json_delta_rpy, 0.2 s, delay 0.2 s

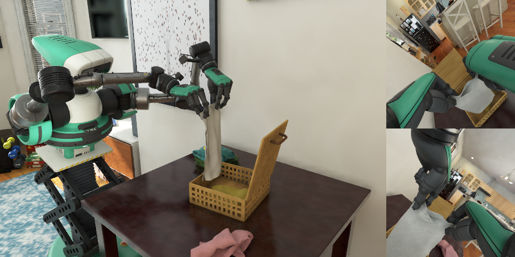R 627 165 1069, 48 11 -87, 87 9 49, 0, tips 13 38 126, 24 50 126, 5 52 126, -10 43 56, -22 42 51. L 616 259 1080, 2 0 -100, -99 11 -2, 0, tips 14 -39 125, 26 -49 125, 3 -48 126, -10 -43 56, -22 -42 51. Camera 1264 -603 1352, -63 71 -32, 75 66 -3

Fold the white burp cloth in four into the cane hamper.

{"right": {"position": {"x": -0.1, "y": -0.6, "z": -14.2}, "rotation": {"roll": -0.3, "pitch": -0.1, "yaw": 0.0}}, "left": {"position": {"x": -0.6, "y": 0.0, "z": -13.6}}}
